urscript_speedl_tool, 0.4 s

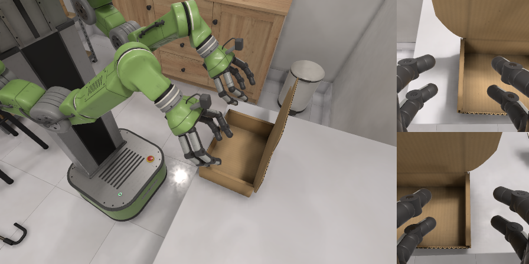R 53 439 296, 67 68 -29, -40 0 -92, 66, tips 18 -41 146, 18 41 147, -18 41 147, -18 -40 146. L 140 440 498, 67 68 -30, -40 0 -91, 60, tips 19 38 147, 18 -38 147, -18 -37 147, -18 37 146. Base. Camera 1383, 1 79 61, 100 -2 0

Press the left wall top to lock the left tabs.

halt
